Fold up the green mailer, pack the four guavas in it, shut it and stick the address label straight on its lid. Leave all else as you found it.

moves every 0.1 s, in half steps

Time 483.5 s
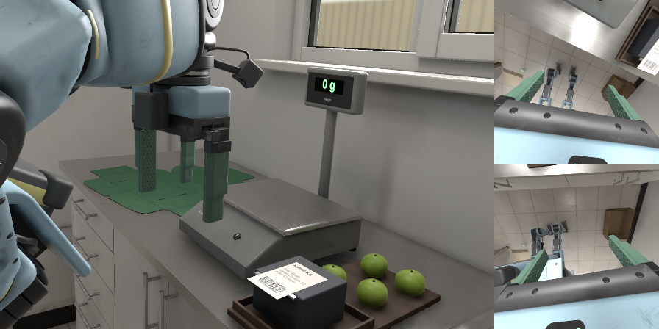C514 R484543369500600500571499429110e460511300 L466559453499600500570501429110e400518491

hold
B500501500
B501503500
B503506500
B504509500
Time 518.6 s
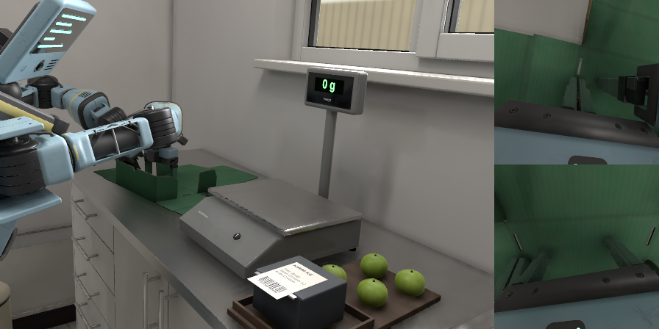C514 R434613610503600499582497443099e446552535 L414613624531591528569500427003e330546642

R498502497498498501460 L502526508497496504540
R501478497498498501460 L501522511497498504540
R509446500500500500460e499466494 L502516512499498503540
R517420502503504501460e497454490 L501510513501496502540
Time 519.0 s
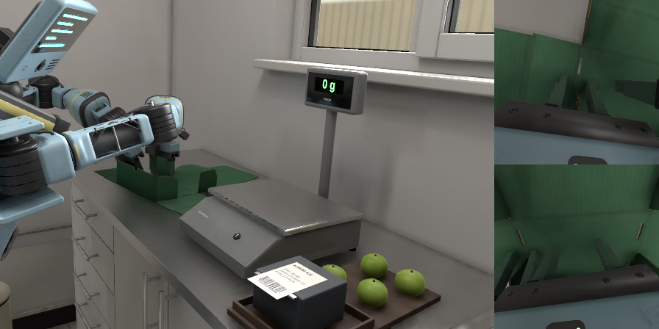C514 R435605610503600498582497442058e446549534 L415613625530591528568500427041e330546643

R531414503503508501471 L499510507499496503540
R545424498500508500500 L499510503498498501540
R564436496500510500500 L502508503502500499540
R580462492500510500500 L499508503502500499533
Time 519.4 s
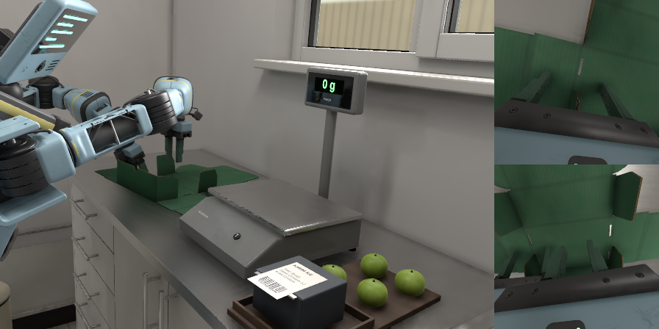C514 R446590609502600498577497436037e445542533 L415613625529592528569500428099e330546642

R592488488500510500500
R595504486500510500500 L499510503
R594512484500508500500 L499516503
R590516484499508498500 L498522501
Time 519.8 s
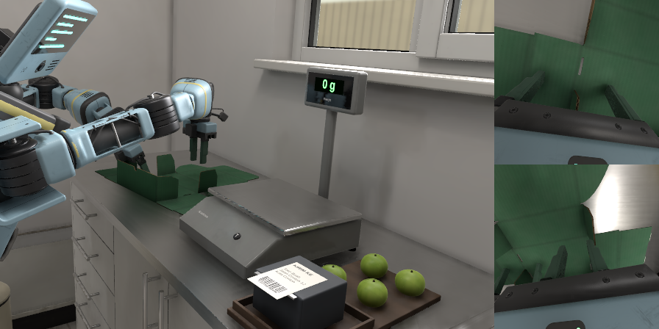C514 R466590606501600498573498431037e447544532 L415613625529592527569500428110e330546643

R568536490499506498500 L498530501e503506501
R539554496 L499536503
R519554501500502500500 L499536503
R508546502
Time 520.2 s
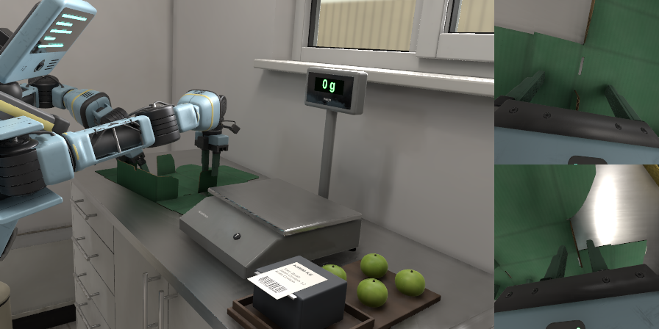C514 R474599604501600498571498429037e448550533 L414614625529592527569500428110e330546642

R502528503
hold
hold
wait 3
R505504504
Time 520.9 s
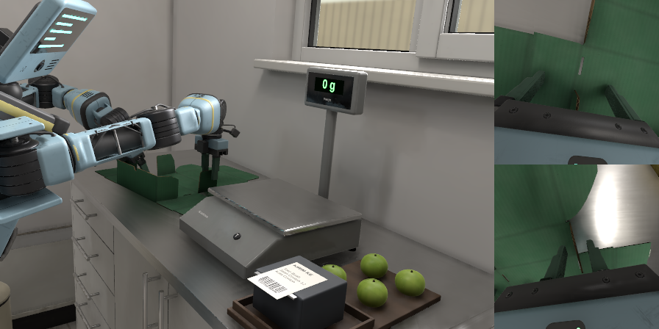C514 R474601604502600498571498430037e449552532 L414614625529592527569500427110e330546642

hold
hold
hold
R502504503500500500496
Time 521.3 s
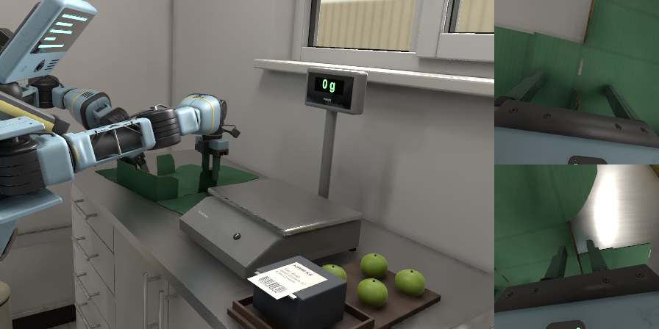C514 R474602605502600498571498429037e448552533 L414614625529592527569500427110e330546642

hold
R504502503500500500496
hold
R502502503500500500496
